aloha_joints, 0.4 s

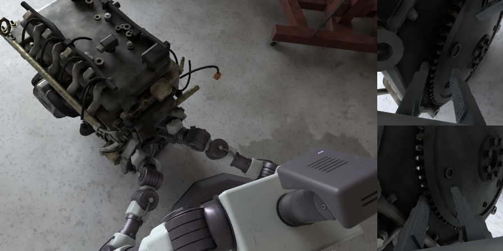R joints 12 -3 -44 91 -1 -48 -64, 512 162 302, 61 52 -60, -64 -12 -75, 36. L joints -7 43 -37 117 15 -50 -8, 460 253 272, 74 -2 -67, -52 -65 -56, 35. Torso joints 252. Camera 78 272 1416, 34 -20 -92, -32 -94 8
[-0.124, 0.750, -0.641, 2.035, 0.268, -0.868, -0.144, 0.34, 0.204, -0.059, -0.776, 1.583, -0.015, -0.845, -1.110, 0.35, 0.252]

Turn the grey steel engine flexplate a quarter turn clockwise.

[-0.252, 0.670, -0.645, 1.989, 0.554, -0.598, -0.291, 0.35, 0.239, -0.041, -1.004, 1.596, 0.359, -0.890, -1.319, 0.35, 0.252]
